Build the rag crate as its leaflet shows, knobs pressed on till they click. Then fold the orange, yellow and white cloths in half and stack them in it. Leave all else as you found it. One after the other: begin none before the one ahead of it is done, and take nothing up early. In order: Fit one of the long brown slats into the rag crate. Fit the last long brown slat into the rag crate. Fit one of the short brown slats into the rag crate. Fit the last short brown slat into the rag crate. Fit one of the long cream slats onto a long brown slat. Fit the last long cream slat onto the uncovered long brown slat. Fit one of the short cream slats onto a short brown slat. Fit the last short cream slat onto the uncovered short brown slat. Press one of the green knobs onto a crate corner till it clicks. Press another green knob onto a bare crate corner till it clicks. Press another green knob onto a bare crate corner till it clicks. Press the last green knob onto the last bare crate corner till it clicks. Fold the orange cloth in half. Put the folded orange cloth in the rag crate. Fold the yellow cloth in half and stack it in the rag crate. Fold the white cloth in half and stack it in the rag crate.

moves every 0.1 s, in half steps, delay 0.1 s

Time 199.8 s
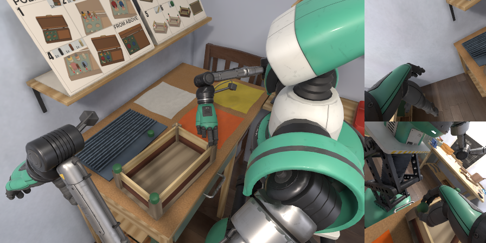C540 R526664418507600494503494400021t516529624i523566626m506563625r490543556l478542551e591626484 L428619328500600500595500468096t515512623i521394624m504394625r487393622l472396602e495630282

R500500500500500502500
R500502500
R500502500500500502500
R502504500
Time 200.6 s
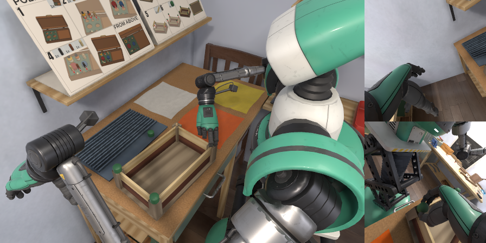C540 R526666419506600494503494400021t516529624i523566626m506563625r490543556l478542551e592626484 L428619328500600500595500468096t515512623i521394624m504394625r487393622l472396602e495630282

R500506500
R500506500t501512497i499489497
R500506500
R500506500
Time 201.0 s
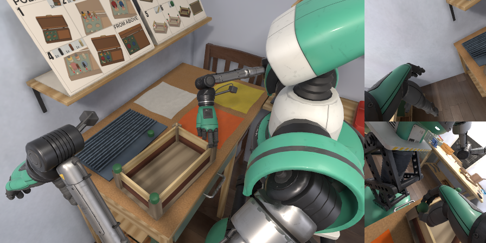C540 R526667418506600494503494400021t515529624i524565626m506564625r490543556l478542551e592626484 L428619328500600500595500468096t515512623i521394624m504394625r487393622l472396602e495630282

hold
hold
hold
R500502500
R500504500
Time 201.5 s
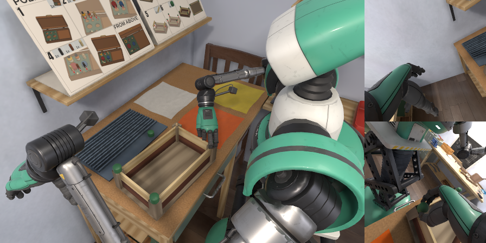C540 R526668418506600494503494400021t515529624i524565626m506564625r490543556l478542551e592626484 L428619328500600500595500468096t515512623i521394624m504394625r487393622l472396602e495630282

R500506500
R500508500t502512497
R500510500t503515496i498488496m500497499
R502512500t503517495i498487496m500496499
R502514500t503518495i497486496m500495499
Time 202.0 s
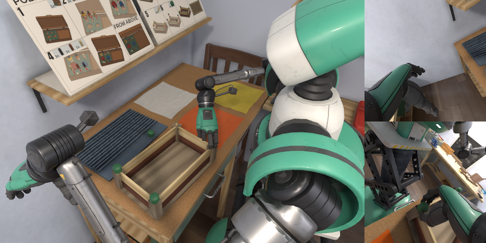C540 R526668418506600494503494400021t515529624i524565625m506564625r490543556l478542551e592626484 L428619328500600500595500468096t515512623i521394624m504394625r487393622l472396602e495630282

R502516500t503519494
Rt502519494i498488497m499492497
R500518500m499493497e502498502
hold
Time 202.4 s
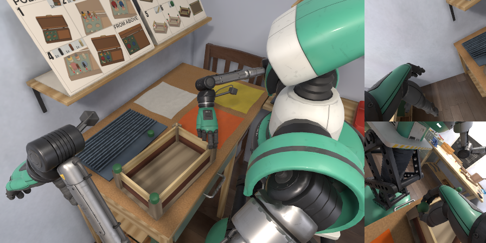C540 R526669418505600494503494400020t514529624i524566626m506563625r490543556l478542551e592626484 L428619328500600500595500468096t515512623i521394624m504394625r487393622l472396602e495630282

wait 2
R502512500
R502508500
R500504500
R500498500
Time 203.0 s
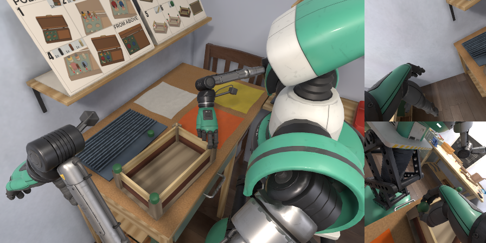C540 R526669419506600494503494400020t515530624i524566626m505563624r490543556l478542551e592625485 L428619328500600500595500468096t515512623i521394624m504394625r487393622l472396602e495631282

R500496500498500500500
R502494500
Rt502512497i498491497m500496498
R500496500t502511498i498492498
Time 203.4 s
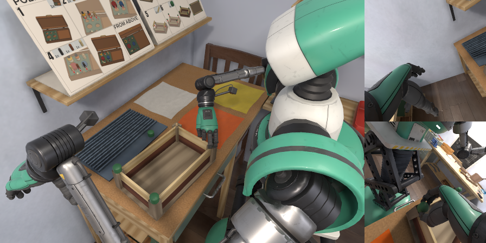C540 R526668419506600493503493400020t514530624i524566626m505563624r490543556l478542551e592625485 L428619328500600500595500468096t515512623i521394624m504394625r487393622l472396602e495630282

Rm501497499
R500498500t502512497i499492498
hold
Rt502510497i499492498
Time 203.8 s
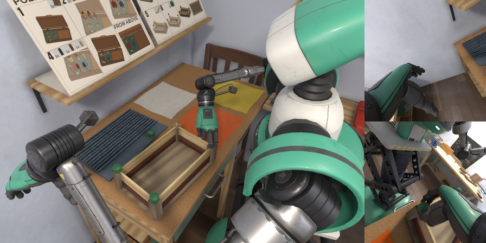C540 R526667419506600493503493400021t514529624i524566626m506564625r490543556l478542551e592625485 L428619328500600500595500468096t515512623i521394624m504394625r487393622l472396602e495630282

Rt502508498i499493498m500497499
R500496500
R500494500
R500492500t502509498
R500490500
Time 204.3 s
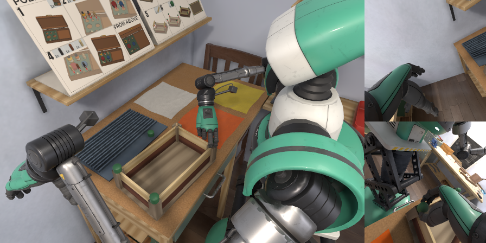C540 R526667418506600493503493400021t515529624i524566626m506564625r490543556l478542551e592625485 L428619328500600500595500468096t515512623i521394624m504394625r487393622l472396602e495630282

R500490500
R500492500
R500494500
hold
